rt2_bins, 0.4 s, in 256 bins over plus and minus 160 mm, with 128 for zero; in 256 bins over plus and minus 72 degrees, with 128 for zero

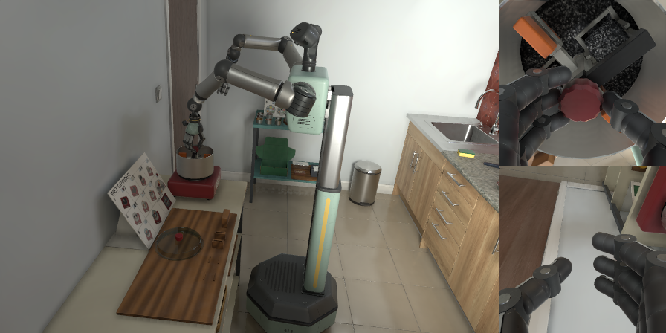R 554 -395 466, 27 9 -96, -28 96 1, 19, tips 0 -19 145, 23 17 147, 0 18 147, -23 17 146. L 604 0 249, 0 0 -100, -61 -80 0, 35, tips 0 25 145, 23 -19 146, 0 -27 147, -23 -18 145. Base. Camera 55 1762 1016, 13 -90 -43, -99 -16 5

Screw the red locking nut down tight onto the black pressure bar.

0 128 128 128 128 128 128 216 128 128 128 128 128 128 128 128 128 128 128 128 128 128 128 128 128 75 180 128 135 130 128 127 128 128 120 130 128 126 128 128 128 128
